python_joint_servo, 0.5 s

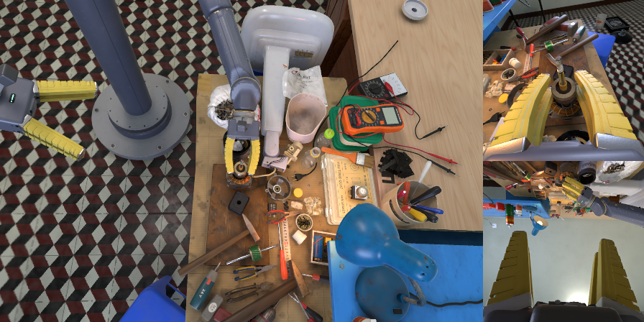R joints 28 84 -56 128 31 -13 -130, 503 -330 394, 70 56 -44, -60 80 6, 110. L joints 41 -4 -46 34 -88 26 -86, 756 -127 110, 54 -72 -44, -80 -60 0, 40. Camera 894 -395 952, -17 33 -93, 78 62 7
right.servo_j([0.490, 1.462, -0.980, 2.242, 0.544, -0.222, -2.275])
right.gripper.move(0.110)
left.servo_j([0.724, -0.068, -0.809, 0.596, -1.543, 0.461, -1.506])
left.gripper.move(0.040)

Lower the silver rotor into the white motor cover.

right.servo_j([0.353, 1.449, -0.827, 2.242, 0.651, -0.238, -1.732])
left.servo_j([0.762, 0.059, -1.013, 0.879, -1.837, 0.395, -0.914])
left.gripper.move(0.031)
